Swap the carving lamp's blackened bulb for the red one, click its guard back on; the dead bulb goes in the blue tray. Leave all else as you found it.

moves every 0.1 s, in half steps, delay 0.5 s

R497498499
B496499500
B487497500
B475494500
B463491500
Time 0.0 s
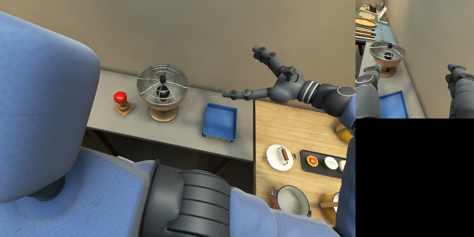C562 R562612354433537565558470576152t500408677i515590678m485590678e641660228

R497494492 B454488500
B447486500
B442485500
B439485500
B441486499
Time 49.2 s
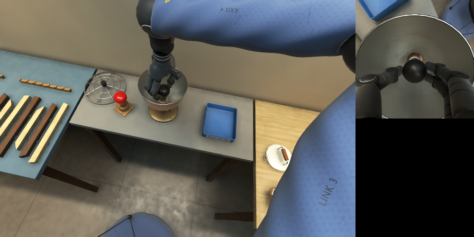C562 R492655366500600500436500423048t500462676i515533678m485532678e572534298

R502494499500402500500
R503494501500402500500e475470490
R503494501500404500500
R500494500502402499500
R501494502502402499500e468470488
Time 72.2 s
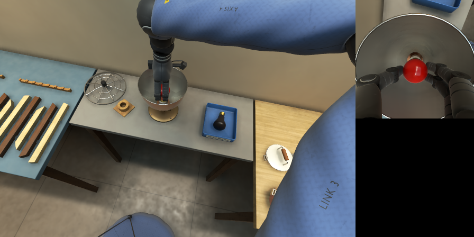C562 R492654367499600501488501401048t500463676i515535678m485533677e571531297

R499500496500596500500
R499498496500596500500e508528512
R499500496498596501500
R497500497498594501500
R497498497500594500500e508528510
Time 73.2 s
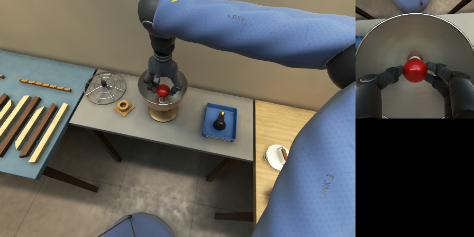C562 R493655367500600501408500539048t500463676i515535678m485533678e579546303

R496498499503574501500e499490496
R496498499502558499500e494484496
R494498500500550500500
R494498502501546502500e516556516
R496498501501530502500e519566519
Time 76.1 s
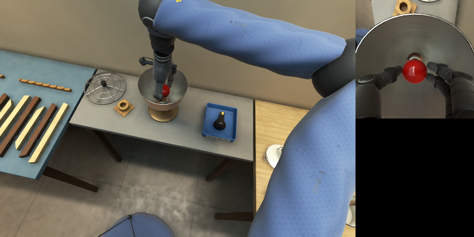C562 R493655366500600500526501596059t500458677i515540678m485539678e582558306

R496498499502420499500
R496496499500408500500
R497498499500406500500e494482496
R499498498500408500500
R497496499500406500500
R497498499499406498500e492480494
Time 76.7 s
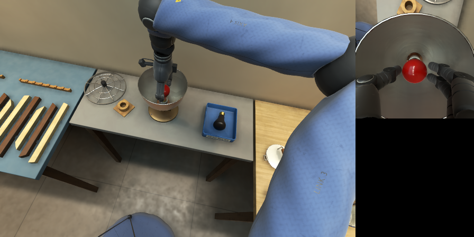C562 R493655366500600500509500600063t500457677i515542678m485542678e581554305

R497498499499406498500
R497496497500406500500e491478493
R497498499500408500500
R499498498500408500500
R497496499500406500500e491478493
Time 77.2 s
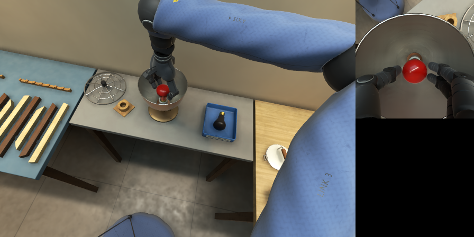C562 R493655366500600500428499569063t500457677i515542678m485542678e580549304

R499496498502406499500
R497498499502404499500
R497498499500404500500e485476493
R497498499500404500500
R497496499500402500500
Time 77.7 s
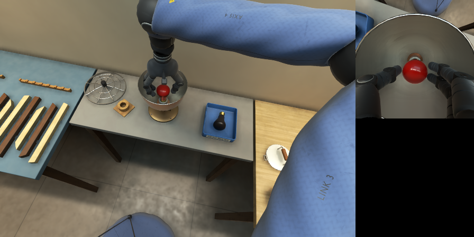C562 R493655366500600500401500486063t500457677i515542678m485542678e577542302

R499498496500402500500e483474493
R497498497500402500500
R497496499502402499500
R499498498502402499500e480474490
R499496498500402500500
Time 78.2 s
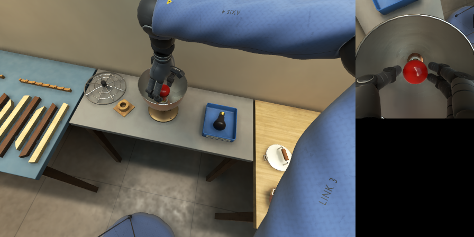C562 R493655366500600501451500413063t500457677i515542678m485542678e573535299

R497496499500402500500
R497498499500402500500e475474490
R497498499500402500500
R497496499502402499500
R499496498502402499500
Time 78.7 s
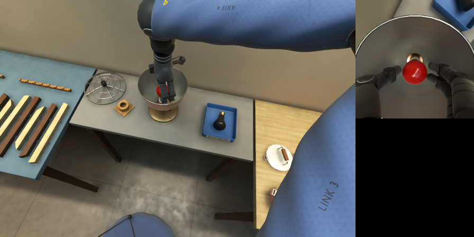C562 R493655366500600501542501409063t500457677i515542678m485542678e568526296

R499498498500402500500e467472490
R497498499500402500500
R497496497500402500500
R497498497500402500500
R499498498500408500500
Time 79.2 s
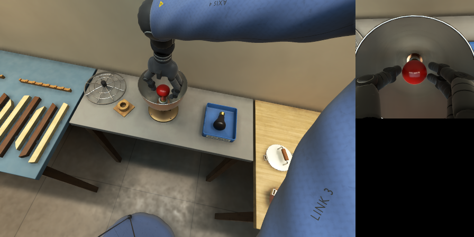C562 R493655366500600501598500481063t500457677i515542678m485542678e561518292

R499498498500424500500e466480493
R497496499500438500500
R496496499502442499500e444472485
R497498497500458500500e435470482
R497494497500484500500
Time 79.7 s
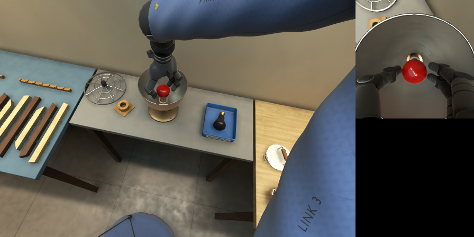C562 R493655366500600501573500569063t500457677i515542678m485542678e552510289

hold
hold
hold
hold
hold
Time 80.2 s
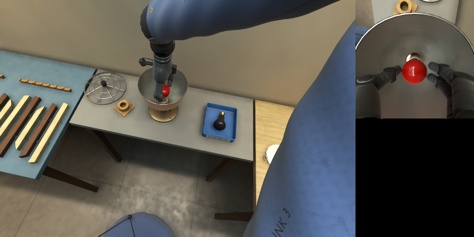C562 R493655366500600500521500598063t500457677i515542678m485542678e539502284

hold
hold
R497498499t500505500i500495500m500496500
hold
Rt500505500i500495500m500496500
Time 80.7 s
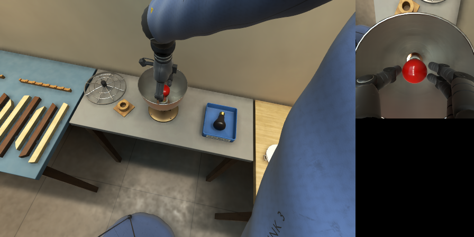C562 R493655366500600501521500598063t500457677i515542678m485542678e539502284

Rt500505500i500495500m500496500
Rt500500499i500495500m500496500
Rt500499500i500495500m500496500
Ri500500499m500496500
Ri500501500m500496500
Rm500496500
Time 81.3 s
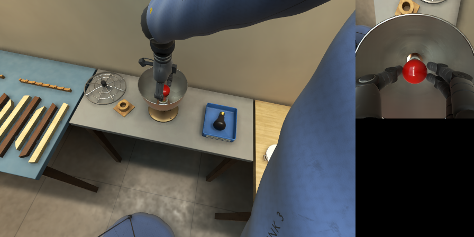C562 R493655366500600501521500598055t500461677i515538678m485539678e538502284

Rt500505499i500496500m500498500
Rt500511498i500491499m500493499
Rt500516496i500487497m500489497
R497496499500508500500t500516496i500487497m500488497
R497496499500546500500t500516496i500486497m500487497
R497498499500586500500e569544529
R497496499500600500500e585558536
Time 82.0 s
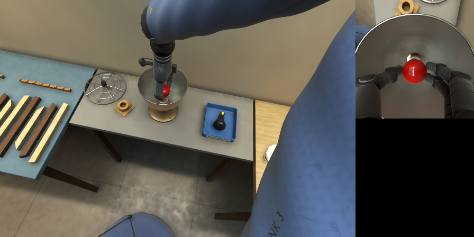C562 R493655366500600501521499598051t500461677i515535678m485534678e538502284

R498496501500598500500
R497496499500598500500
R495496498500598500500
R496498499500598500500
R497496499500598500500
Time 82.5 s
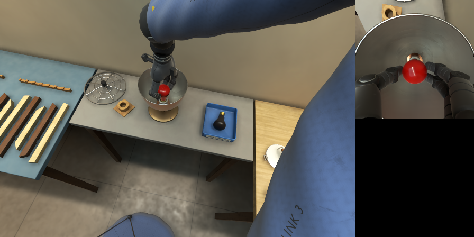C562 R493655366500600501561500580048t500462676i515533678m485533678e546506286

R497496499500598500500e524532515
R496496501500598500500
R498496501500598500500
R498496501500598500500e525534517
R498496501500598500500
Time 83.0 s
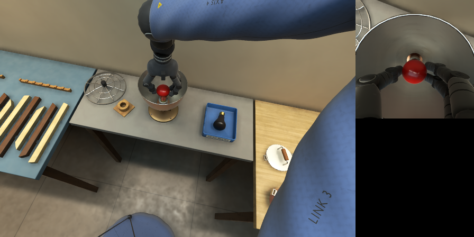C562 R493655366500600501600500498048t500462676i515533678m485532678e559516291

R498496501502598499500e522532514
R498496501502598499500
R498496501500598500500e519532512
R498496501501598502500
R498496501502598499500e517532513
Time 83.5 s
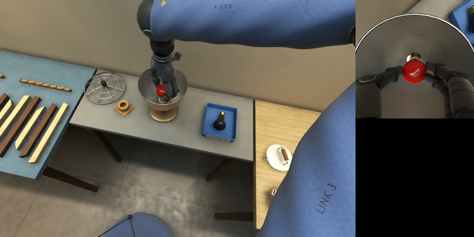C562 R493655366500600500557500418048t500462676i515533678m485533678e566525295

R500496500500598500500
R497496499500598500500e514528510
R497496499502598499500
R497496499502596499500
R497496499500594500500e510526509
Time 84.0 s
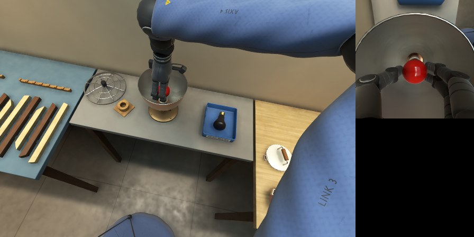C562 R493656366500600500466500406048t500462676i515533678m485533678e572533298

R497496499500594500500
R497496499500594500500
R497496499500594500500e508524510
R497496499500594500500
R497496499500594500500
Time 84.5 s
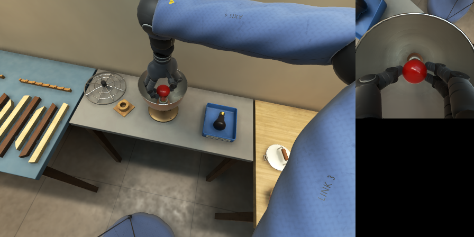C562 R493656366500600501404500471048t500462676i515533678m485533678e577541301

R497496499500594500500e505522507
R497496499500592500500
R497496499500592500500
R497496499500588500500e502514506
R497496499500570500500e492484496
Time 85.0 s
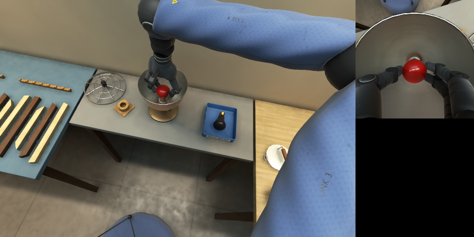C562 R493656366499600501418499558048t500462676i515533678m485533678e579548303

R497496499500554500500e492482496
R496496499500548500500
R496494499500544500500e512554517
R498494501500528500500e515564518
R498494501500510500500
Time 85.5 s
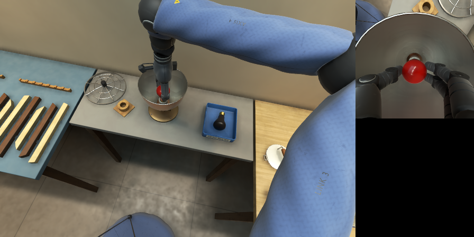C562 R493656366500600500490500599048t500462676i515533678m485532678e581553305

hold
hold
Rt500510498i500493498m500493498
Rt500502500i500499500m500499500
Rt500499500i500501500m500501500
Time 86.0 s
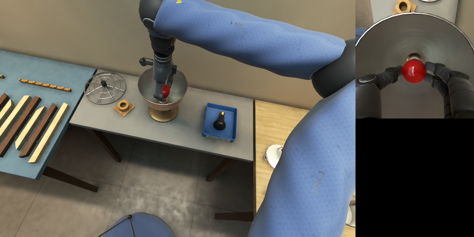C562 R493656366499600500527500596048t500461677i515532678m485532678e582558306

Rt500498500i500503500m500503500
Rt500497500i500504500m500504500
Rt500495500i500508500m500509500
Rt500495500
Rt500498500
Rt500501500m500502500
hold
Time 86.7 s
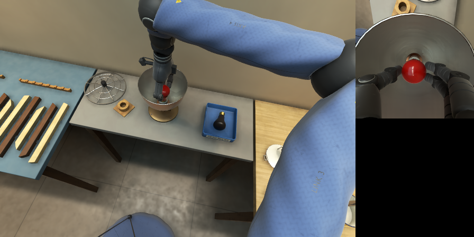C562 R493656367500600500526500596052t500459677i515534678m485534678e582558306

R497498497500488500500
R497498497500454500500e490464491
R497498497502424499500e487450486
R497496497502412499500
R499500498500408500500e494484496
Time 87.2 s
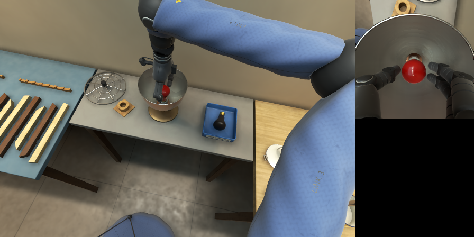C562 R493656367500600500526500596064t500455677i515541678m485542678e582558306

R500498500500408500500
R497496499500408500500
R497498497499406498500e490480495
R497498497499406498500
R496496499500406500500e489476493
